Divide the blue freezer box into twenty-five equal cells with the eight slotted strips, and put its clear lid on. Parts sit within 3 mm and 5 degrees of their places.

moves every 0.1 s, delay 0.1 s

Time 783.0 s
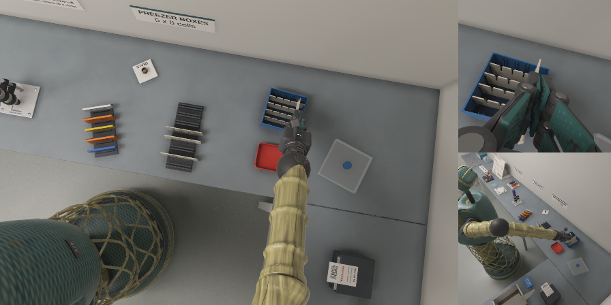C583 R559743307519567572597500474001e513628179

R506507512
R504507508
R502506504501501500500
R500505502
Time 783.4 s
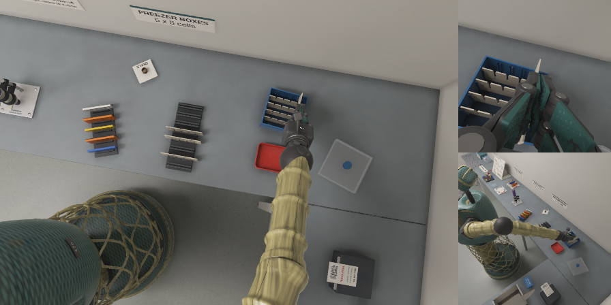C583 R561746312519567572597500474001e513631185

R500502502
R501501502
R500500503
hold
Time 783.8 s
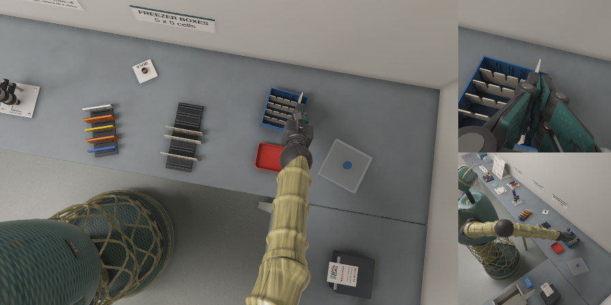C583 R561748313520566572596500473001e515634184

hold
hold
hold
R500501500501499499500
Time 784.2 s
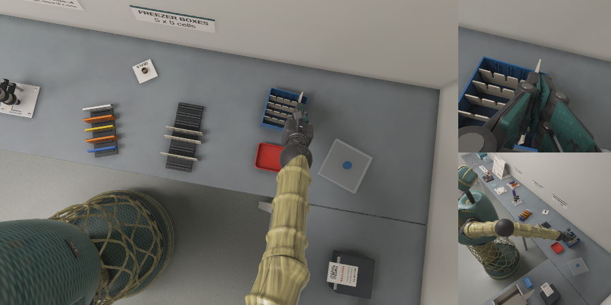C583 R561748313520566572596500473001e515634185

R500503499502499499500
R500504498503499499500
R500503498504500499500
R499504498504500499500
